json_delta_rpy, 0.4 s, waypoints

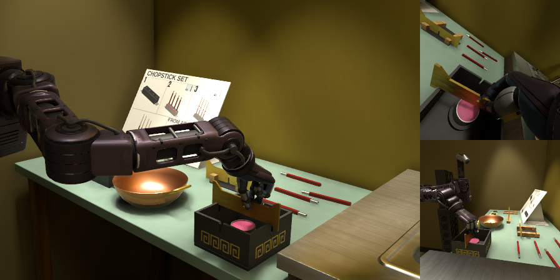R 212 -618 104, 9 7 -99, 91 -41 5, 0, tips 13 34 104, 21 43 105, 7 46 105, -9 36 47, -18 35 43. Base. Camera -622 -954 502, 85 44 -28, 47 -88 2

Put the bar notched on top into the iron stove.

{"arm": {"position": {"x": -0.3, "y": 0.0, "z": -10.3}, "thumb": {"thumb_x": 8.4, "thumb_y": 29.1, "thumb_z": -16.1}, "index": {"index_x": -5.3, "index_y": -16.2, "index_z": -8.1}, "middle": {"middle_x": -3.0, "middle_y": -14.8, "middle_z": -8.9}, "ring": {"ring_x": 0.3, "ring_y": -0.2, "ring_z": -0.2}, "little": {"little_x": 0.4, "little_y": -0.4, "little_z": 0.8}}, "base": {"forward": -0.1, "left": -0.1, "turn_left": 0.0}}
